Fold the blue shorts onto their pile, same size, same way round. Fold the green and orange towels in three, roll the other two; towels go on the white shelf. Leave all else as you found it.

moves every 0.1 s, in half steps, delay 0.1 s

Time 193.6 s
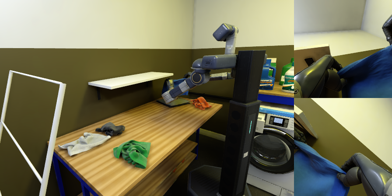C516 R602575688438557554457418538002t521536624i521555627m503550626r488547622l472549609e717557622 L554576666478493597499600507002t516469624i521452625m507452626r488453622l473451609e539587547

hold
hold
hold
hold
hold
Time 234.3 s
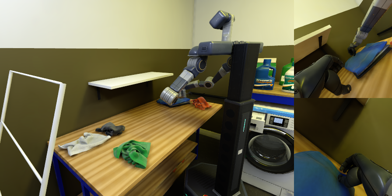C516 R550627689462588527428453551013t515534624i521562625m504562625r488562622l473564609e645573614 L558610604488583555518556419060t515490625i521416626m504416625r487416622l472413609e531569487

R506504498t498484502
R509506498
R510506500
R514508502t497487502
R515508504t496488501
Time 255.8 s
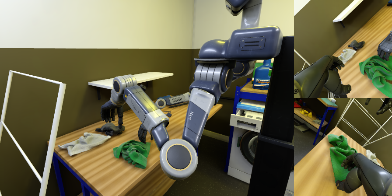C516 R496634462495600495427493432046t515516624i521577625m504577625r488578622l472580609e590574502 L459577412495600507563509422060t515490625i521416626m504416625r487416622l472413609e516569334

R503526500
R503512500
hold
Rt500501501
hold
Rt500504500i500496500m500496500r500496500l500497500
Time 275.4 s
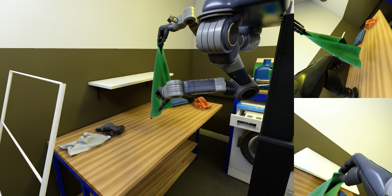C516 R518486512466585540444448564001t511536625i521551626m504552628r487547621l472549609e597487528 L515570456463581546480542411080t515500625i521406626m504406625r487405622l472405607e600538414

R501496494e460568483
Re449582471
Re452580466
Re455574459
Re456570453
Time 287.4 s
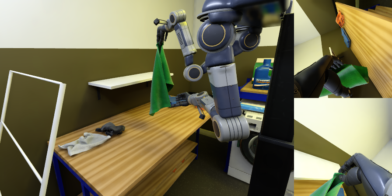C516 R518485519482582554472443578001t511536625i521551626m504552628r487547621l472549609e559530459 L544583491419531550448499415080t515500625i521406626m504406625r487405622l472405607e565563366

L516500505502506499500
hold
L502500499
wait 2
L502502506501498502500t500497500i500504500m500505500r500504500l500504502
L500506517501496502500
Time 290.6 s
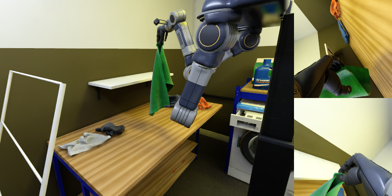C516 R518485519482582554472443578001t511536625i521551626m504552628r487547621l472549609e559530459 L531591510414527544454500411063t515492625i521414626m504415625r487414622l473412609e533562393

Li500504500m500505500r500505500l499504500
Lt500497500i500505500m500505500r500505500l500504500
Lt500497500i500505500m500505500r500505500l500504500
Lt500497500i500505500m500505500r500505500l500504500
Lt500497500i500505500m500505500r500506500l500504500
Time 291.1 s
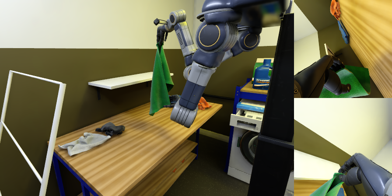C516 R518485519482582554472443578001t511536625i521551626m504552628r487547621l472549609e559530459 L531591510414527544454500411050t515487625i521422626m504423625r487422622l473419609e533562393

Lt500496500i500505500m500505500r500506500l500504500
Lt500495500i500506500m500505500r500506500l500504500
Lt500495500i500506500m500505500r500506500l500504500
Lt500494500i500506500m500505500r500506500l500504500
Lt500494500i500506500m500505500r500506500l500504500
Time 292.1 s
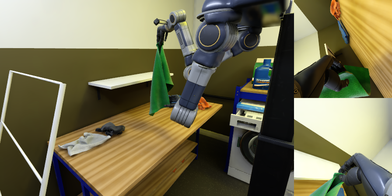C516 R518485519482582554472443578001t511536625i521551626m504552628r487547621l472549609e559530459 L531591510414527544454500411017t515471625i521440626m504439626r487441622l472433609e533562393

Lt500494500i500507500m500506500r500506500l500505500
Lt500494500i500507500m500506500r500505500l500506500
Lt500493500i500507499m500506500r500505500l500506500
Lt500493499i500507498m500506499r500506500l500506500
Lt500494499m500507499r500505500l500506500
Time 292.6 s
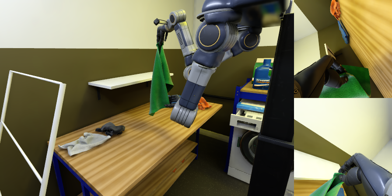C516 R518485519482582554472443578001t511536625i521551626m504552628r487547621l472549609e559530459 L531591510414527544454500411003t515465626i521448626m504447626r487449622l472443609e533562393

Lt500486496i499509497m500504498l500508500
Lt502475491i498515494m501506496
Lt503465484i497520491m501509494
Lm501509495
hold
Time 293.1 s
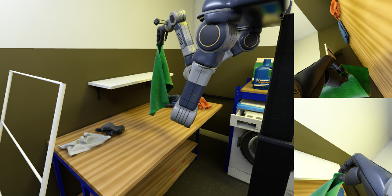C516 R518485519482582554472443578001t511536625i521551626m504552628r487547621l472549609e559530459 L531591510414527544454500411000t516464625i522448626m503449626r487453622l472451610e533562393

hold
Lt503467485
hold
hold
hold
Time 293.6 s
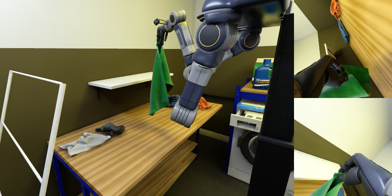C516 R518485519482582554472443578001t511536625i521551626m504552628r487547621l472549609e559530459 L531591510414527544454500411000t516463625i522448626m504449626r487453622l472451609e533562393

hold
hold
L500500497
R511500502502498503500 L496498488498504497500
R521500505506494505500 L492492476495506494500
R531500505513490508500 L487486462492510489500
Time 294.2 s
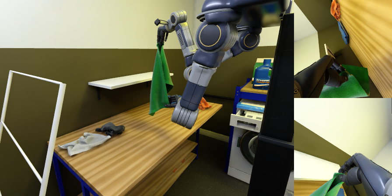C516 R519485520480581555472441576001t511536625i521551626m504552628r487547621l472549609e560532459 L529591508416531545452499412000t516463625i522448626m504449626r487453622l472451609e535563388

R536502505517488510500 L485480456490512487500
R531502505515490506500 L487480462493510488500
R524502505511492504500 L490486473496506491500
R519502506508492504500 L489488478495506494500
R519504506508494504500 L489490478494506495500
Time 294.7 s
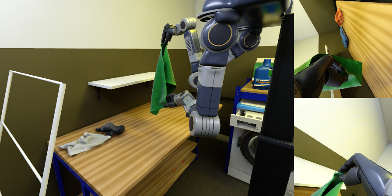C516 R526485522469572562469431565001t511536625i521551626m504552628r487547621l472549609e568541461 L526587499424543550445499417000t516463625i522448626m504449626r487453622l472451609e550565375

R522504503509494506500 L489486476495506494500
R528504501510490507500 L488482467493508490500
R534504505514488509500 L487482460492510489500
R535508507517486510500 L484480455490512487500
R539510506517484510500 L479476451488514484500
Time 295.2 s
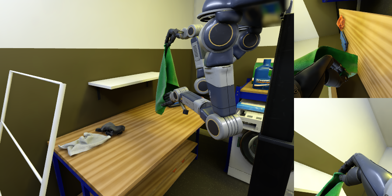C516 R533487524458562567468421553001t511536625i521552626m504552628r487547621l472549609e578550463 L522583490433553552438500421000t516463625i522448626m504449626r487453622l472451609e565564372

R543512508514480509500 L480472450487516480500
R545518507512476509500 L479470448487518480500
R545522507510474510500 L478468449487516480500
R544526505509472508500 L479468451486516481500
R544528502509470508500 L478468449486516481500
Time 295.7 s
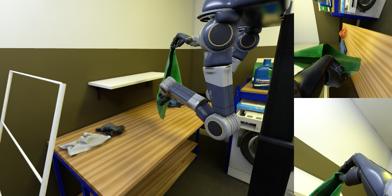C516 R544492526439550561465414536001t511537625i521552626m504552628r487547621l472549609e600562465 L517575477453570554427504432000t516463625i522447626m504449626r487453622l472451609e561565375

R543532501507470510500 L478468449486516481500
R541534502506472508500 L479468451485516479500
R540536500504472505500 L480468453485516479500
R539538499501474502500 L480470453486516478500e418492503
R538540497499474498500 L478470454485516476500e416488497
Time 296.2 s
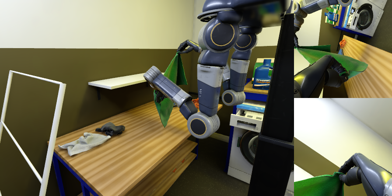C516 R555502527423545546462410523001t512537625i521552626m504552628r487547621l472549609e620566458 L512567464477583550418511443000t516463625i522447626m504449626r487453622l472451610e543565377

R536544495498474497500 L478470454483516477500
R536548495498474497500 L479470455485516479500
R536550495498474494500 L483470457485518479500
R535550494498474494500 L487468462486518478500
R531550492498476494500 L488470467487516480500e438472494
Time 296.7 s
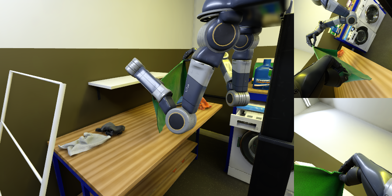C516 R565516525417549526454413515001t512537625i521552626m504552628r487547621l472549609e622566455 L508558452502592539413521455000t516463625i523447626m504449626r487452622l472451610e524560378

R527552490498482491500 L489472468487514482500e441470484
R526550488497484490500 L492472469487514482500e445468483
R525550487497484490500 L493472470490514483500e449468485
R523552488499486488500 L493474473490512483500e455468486
R523554488499486488500 L494474475489514481500e456466488
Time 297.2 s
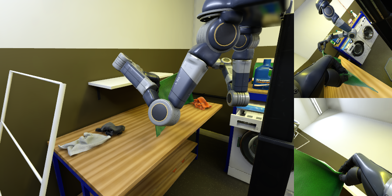C516 R571531522418556512444417508001t512537625i521552626m504552628r487547621l472549609e622566454 L506551443523594527412532464000t516463625i523447626m504449626r487451623l472451610e509551374

R522552489499486488500 L493476478490514483500e455462483
R519550489499488488500 L496478481489512486500e457460479
R516544488498490491500 L498480484490508487500e465464483
R513534490500492493500 L499484488493506488500e474472489
R508522494498494494500 L500490493497504492500e482480493
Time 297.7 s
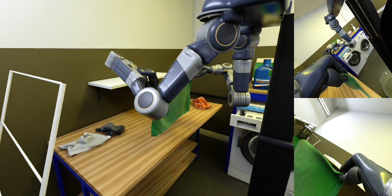C516 R576544518422563503437422502001t512536625i521552626m504552628r487547621l472549609e623565453 L505545438538591515414541470000t516463625i522447626m504449626r487450623l472451610e499541369

L502496496498502497500
R503502500 L502500499
hold
hold
hold
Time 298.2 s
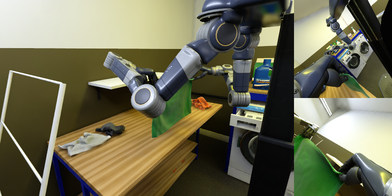C516 R576545518423564502436423502001t512536625i521552626m504552628r487547621l472549609e622565453 L505545438540591513414542471000t516463625i522447626m504449626r487450623l472451610e498540369

L502500499
hold
hold
hold
hold
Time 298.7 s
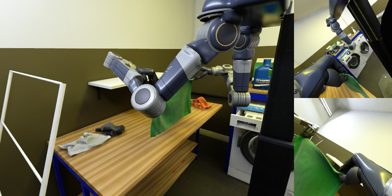C516 R576545518423564502436423502001t512536625i521552626m504552628r487547621l472549609e622565453 L505545438540591513414542471000t516463625i522447626m504449626r487450623l472451610e498540369

hold
hold
hold
hold
hold
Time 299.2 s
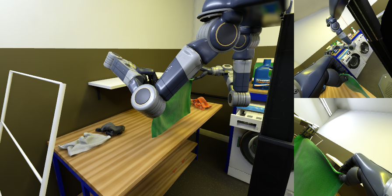C516 R576545518423564502436423502001t512536625i521552626m504552628r487547621l472549609e622565453 L505545438540591513414542471000t516463625i522447626m504449626r487450623l472451610e498540369

hold
hold
hold
hold
hold
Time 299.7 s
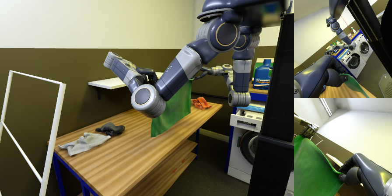C516 R576545518423564502436423502001t512536625i521552626m504552628r487547621l472549609e622565453 L505545438540591513414542471000t516463625i522447626m504449626r487450623l472451610e498540369

B499497500
B493489500
B485477501
R512498503500500500500 B478466501
B473457501
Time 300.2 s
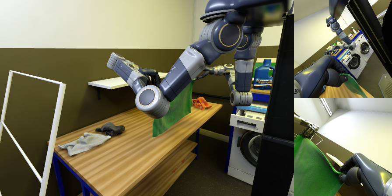C516 R585545520423564501436423502001t512536625i521552626m504552628r487547621l472549609e632565456 L514545440541590514415543471000t516463625i522447626m504449626r487450623l472451610e509540372

B470452501
B469451501
B471454501
B475461501
B481470501
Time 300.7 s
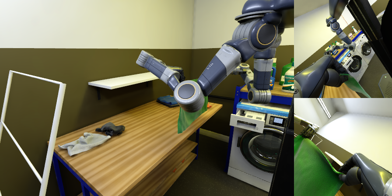C516 R616545530423563501437423502001t512536625i521552626m504552628r487547621l472549609e661565465 L545544449540591513414542470000t516463625i522447626m504449626r487450623l472451610e537540380

B488481500
R490498497
hold
hold
hold
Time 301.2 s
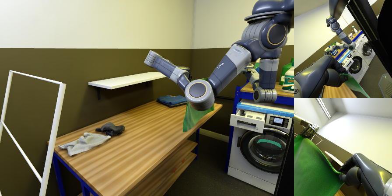C516 R620545531423564501436423501001t512536625i521552626m504552628r487547621l472549609e667565466 L549545450540591513414543470000t516463625i522447626m504449626r487450623l472451610e543540381

hold
hold
hold
hold
hold
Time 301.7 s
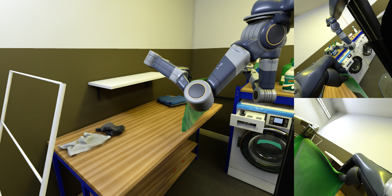C516 R621545531423564501436423501001t512536625i521552626m504552628r487547621l472549609e667565466 L550545450540591513414542470000t516463625i522447626m504449626r487450623l472451610e543540381

R499498498500500500500 L499500498500500500500
hold
hold
R503504500 L504504499
R503514500e498514501 L502514499e500514500
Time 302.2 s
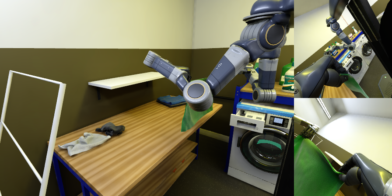C516 R621546531423563501437423501001t512536625i521552626m504552628r487547621l472549609e667565466 L550545450540591513414542471000t516463625i522447626m504449626r487450623l472451610e543540381

R500524500e498528504 L502526499e500526500
R500532500e496538505 L502536499e500536500
R500540500e498540501 L500544500e503542500
R501550502e503540498 L500552500e506546501
R501546502e502540499 L502548499e504544499
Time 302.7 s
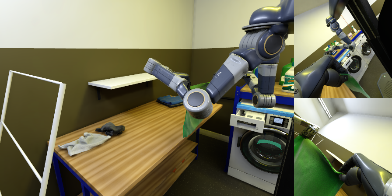C516 R621556531423563501437423501001t512536625i521552626m504552628r487547621l472549609e667575465 L549556450540591513414542471000t516463625i522447626m504449626r487450623l472451610e543550381

R500538500e498540504 L503540498e502542499
R503538500e496540505 L502538499e500540500
R501538502e498540504 L502540499e500540500
R500536500e496540505 L502538499e500540500
R500536500e496540505 L502538499e500540500
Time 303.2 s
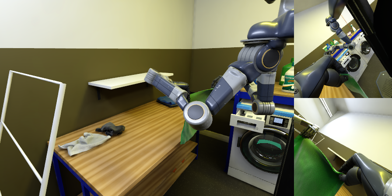C516 R620568531423563501437423501001t512536625i521552626m504552628r487547621l472549609e667586465 L550567450540591513414542471000t516463625i522447626m504449626r487450623l472451610e543562381

R501538502e498540504 L501540502e501540502
R501536502e498540504 L501538502e501540502
R501536502e498540504 L502538499e500540500
R500536500e498540504 L502538499e500540500
R500540500e497540502 L502540499e500542500
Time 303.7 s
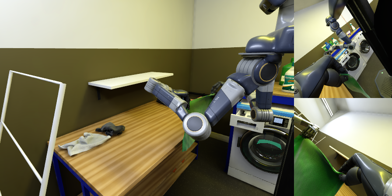C516 R620579531423563501437423501001t512536625i521552626m504552628r487547621l472549609e667597465 L550578450540591513414542471000t516463625i522447626m504449626r487450623l472451610e543573381

R501540502e498540504 L502542499e500542500
R501538502e498540504 L502540499e500540500
R500534500e498540504 L502536499e500540500
R501534502e496540505 L502536499e498540501
R501530502e496540508 L501532502e497538502
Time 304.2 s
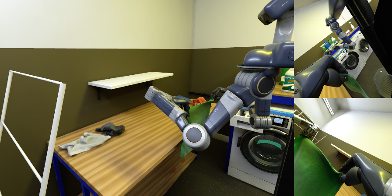C516 R620590531423563501437423501001t512536625i521552626m504552628r487547621l472549609e667608465 L550589450540591513414542471000t516463625i522447626m504449626r487450623l472451610e543584381

R501522502e494536509 L501522502e496530501
Re496520508 L502512499e497516500
hold
hold
hold
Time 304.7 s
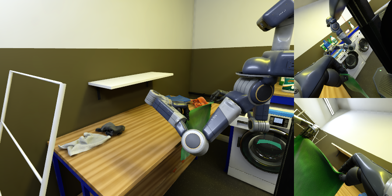C516 R620593531423563501437423501001t512536625i521552626m504552628r487547621l472549609e667613466 L550592450540591513414542471000t516463625i522447626m504449626r487450623l472451610e543588381

hold
hold
hold
hold
hold
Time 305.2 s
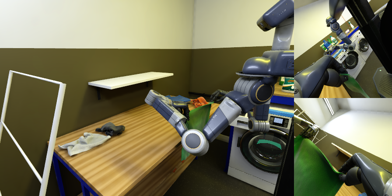C516 R620593531423563501437423501001t512536625i521552626m504552628r487547621l472549609e667613466 L550592450540591513414542471000t516463625i522447626m504449626r487450623l472451610e543588381

hold
hold
hold
hold
hold
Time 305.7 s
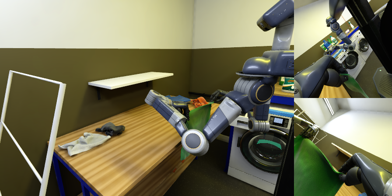C516 R620593531423563501437423501001t512536625i521552626m504552628r487547621l472549609e667613466 L550592450540591513414542471000t516463625i522447626m504449626r487450623l472451610e543588381

hold
hold
hold
hold
hold
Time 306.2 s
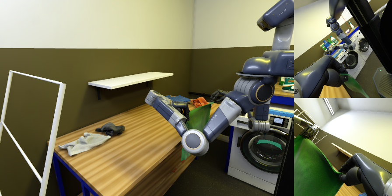C516 R620593531423563501437423501001t512536625i521552626m504552628r487547621l472549609e667613466 L550592450540591513414542471000t516463625i522447626m504449626r487450623l472451610e543588381

hold
R500510500500502493500 L500510500
R498520501499502488500 L500524503501496502500e504502489
R496530505500504483500 L498536504501494502500e503498480
R493538508501506477500 L494542505501492502500e502496479
R489542508500506473500 L490546507500492500500e500496483
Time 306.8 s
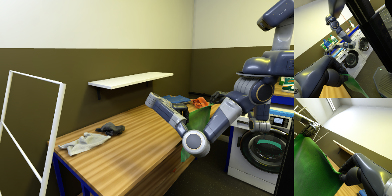C516 R620598531429571502429429503001t512536625i521552626m504552628r487547621l472549609e668613465 L549598451540591514415542469000t516463625i522447626m504449626r487450623l472451610e543587378

R487542510499506471500 L487548510500492500500r502507497e496492485
R485540514499508471500 L486546511501492502500e496492488
R483538517500508470500 L484544512502492503500e499498496
R481534519500506473500 L482540516501492502500r501506497e500502507
R480532520499506478500 L480538517500492503500
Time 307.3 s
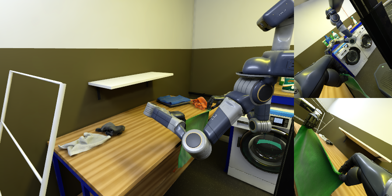C516 R616610534450586504414450508001t512536625i521552626m504552628r487547621l472549609e667613467 L545610454539590517417543464000t516463625i522447626m504449626r487450623l472451610e542586377

R476532525499506478500 L477536519500492503500
R473530527499506478500 L471534521
R468528531500506480500 L466532525500494503500
R465526533500506480500 L466530528500492503500
R466522535500506480500 L466526528501492502500
